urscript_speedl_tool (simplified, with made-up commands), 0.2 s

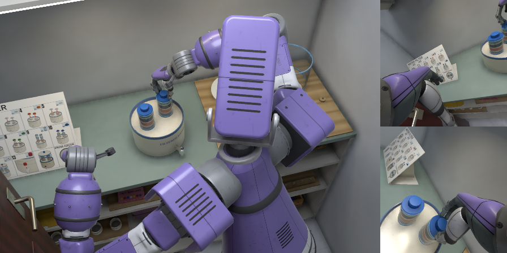R -131 1070 1024, 1 100 0, -77 1 63, 39, tips 15 20 125, 24 73 125, 7 74 125, -10 40 66. L -356 1027 657, -1 100 0, 60 0 -80, 96, tips 15 13 123, 21 -106 124, 4 -106 125, -13 -107 122. Base. Camera 1307, -2 78 63, 100 3 0

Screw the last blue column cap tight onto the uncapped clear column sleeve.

right: speedl(in_tool([-0.001, -0.005, 0.002, 0.03, -0.02, -1.47]), a=5)
right: rq_move(163)
right: set_thumb([0.000, 0.021, 0.000])
right: set_index([0.000, -0.005, 0.000])
right: set_middle([0.000, -0.010, 0.000])
right: set_ring([0.000, 0.000, 0.000])
left: speedl(in_tool([0.000, 0.000, 0.000, 0.00, 0.00, 0.00]), a=5)
left: rq_move(0)
left: set_thumb([0.000, 0.000, 0.000])
left: set_index([0.000, 0.000, 0.000])
left: set_middle([0.000, 0.000, 0.000])
left: set_ring([0.000, 0.000, 0.000])
set_base([0.000, 0.000, 0.00])
